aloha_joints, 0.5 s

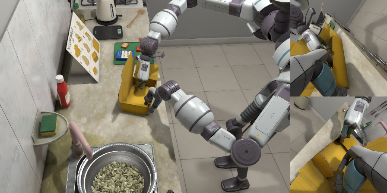R joints 105 44 -107 96 88 -36 -34, 753 -121 928, 28 -14 -95, 19 98 -9, 0, tips 26 42 134, 28 66 135, 8 56 79. L joints 66 40 -57 106 60 -59 -40, 718 67 940, 44 9 -89, -10 99 5, 37, tips 23 -17 153, 22 -93 154, 9 -55 80. Torso joints 516. Base. Camera 842 1146 2112, -7 -70 -71, -100 9 1
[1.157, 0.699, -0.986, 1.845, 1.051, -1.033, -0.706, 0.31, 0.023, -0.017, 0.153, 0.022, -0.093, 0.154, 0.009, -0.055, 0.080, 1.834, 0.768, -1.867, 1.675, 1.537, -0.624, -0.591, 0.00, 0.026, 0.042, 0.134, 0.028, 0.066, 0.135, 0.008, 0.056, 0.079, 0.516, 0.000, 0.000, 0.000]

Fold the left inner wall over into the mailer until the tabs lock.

[1.194, 0.682, -0.989, 1.799, 1.251, -1.172, -0.720, 0.19, 0.022, -0.031, 0.152, 0.023, -0.089, 0.154, 0.009, -0.055, 0.079, 1.831, 0.764, -1.867, 1.672, 1.541, -0.622, -0.601, 0.00, 0.024, 0.051, 0.131, 0.029, 0.059, 0.131, 0.008, 0.056, 0.079, 0.515, 0.000, 0.000, 0.000]
